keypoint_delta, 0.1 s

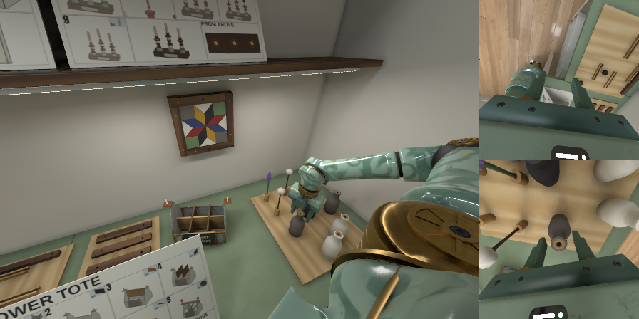R 233 537 418, 0 100 1, 73 1 -68, 50. L -626 400 -106, 0 100 0, -42 0 91, 50. Base. Head -42 34. Camera 1460, 0 56 83, 100 0 0

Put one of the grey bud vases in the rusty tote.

R500500499519501482480501519 L500500500 B500500500 E501500
